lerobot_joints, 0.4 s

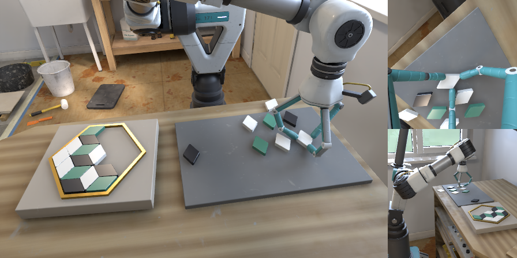R joints 134 -2 -106 96 119 -72 152, 534 186 -2, 0 0 -100, 46 -89 0, 36, tips 0 -23 165, 22 12 167, -22 12 166. Torso joints 170. Base. Camera 994 -83 458, -77 1 -63, 5 100 -5
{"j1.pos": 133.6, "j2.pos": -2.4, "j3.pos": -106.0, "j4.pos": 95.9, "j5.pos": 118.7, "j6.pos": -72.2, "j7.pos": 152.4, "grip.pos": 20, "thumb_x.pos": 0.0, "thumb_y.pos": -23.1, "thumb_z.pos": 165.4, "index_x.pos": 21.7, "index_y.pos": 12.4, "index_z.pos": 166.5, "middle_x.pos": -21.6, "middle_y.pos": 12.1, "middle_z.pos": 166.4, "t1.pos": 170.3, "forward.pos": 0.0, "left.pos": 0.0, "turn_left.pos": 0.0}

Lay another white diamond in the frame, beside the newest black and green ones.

{"j1.pos": 134.3, "j2.pos": -1.8, "j3.pos": -105.2, "j4.pos": 96.1, "j5.pos": 119.4, "j6.pos": -73.2, "j7.pos": 152.1, "grip.pos": 12, "thumb_x.pos": 0.0, "thumb_y.pos": -17.1, "thumb_z.pos": 162.9, "index_x.pos": 12.7, "index_y.pos": 7.4, "index_z.pos": 162.6, "middle_x.pos": -12.6, "middle_y.pos": 7.1, "middle_z.pos": 161.9, "t1.pos": 170.2, "forward.pos": 0.0, "left.pos": -0.1, "turn_left.pos": 0.0}
